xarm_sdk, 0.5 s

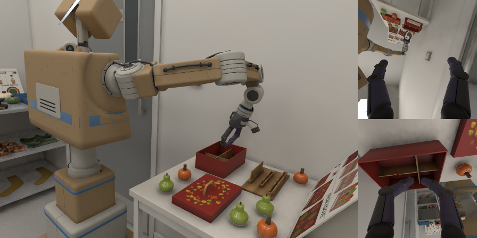R 387 -435 117, -2 36 -93, -99 12 7, 14, tips 0 -16 146, 0 15 146. L 333 264 366, 23 -91 -35, 91 32 -26, 126, tips 0 75 146, 0 -74 147. Base. Camera -451 -858 450, 75 61 -25, 64 -77 5
right.set_servo_cartesian([386.9, -434.9, 116.8, 175.8, 20.8, -98.2])
right.set_gripper_position(96)
right.move_thumb(0.0, -15.7, 145.9)
right.move_index(0.0, 15.1, 146.3)
left.set_servo_cartesian([333.3, 264.1, 366.4, -143.2, 64.4, 143.6])
left.set_gripper_position(850)
left.move_thumb(0.0, 74.6, 146.0)
left.move_index(0.0, -74.1, 146.5)
base.move(0.0, 0.0, 0.0)

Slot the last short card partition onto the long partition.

right.set_servo_cartesian([389.5, -499.1, 113.1, 177.4, 20.3, -136.8])
right.set_gripper_position(133)
right.move_thumb(0.0, -18.9, 145.9)
right.move_index(0.0, 17.7, 146.3)
left.set_servo_cartesian([332.8, 262.9, 366.7, -143.4, 64.4, 143.5])
